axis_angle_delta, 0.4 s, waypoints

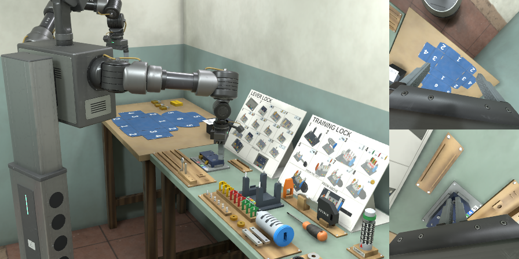R 515 -386 849, 0 0 -100, -88 -47 0, 8. L 562 292 1159, 0 0 -100, 0 100 0, 110. Base. Camera -1047 -1542 1609, 73 61 -31, 64 -77 0

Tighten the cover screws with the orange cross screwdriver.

right position: 0.0 0.1 0.0; rotation: 0.01 0.00 -1.00 51.8; gripper: 0.0
left position: 0.0 0.0 0.0
base: 0.0 0.0 0.0
